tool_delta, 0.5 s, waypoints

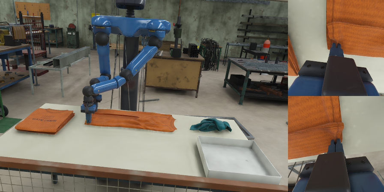R -346 716 1568, 0 100 0, -100 0 7, 6. L -348 714 1359, 0 100 0, 100 0 -8, 3. Base. Camera 736, 2 35 94, 100 -6 0

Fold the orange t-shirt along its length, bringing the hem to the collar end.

R500500500500500500497 L500500500500501500513 B500500500
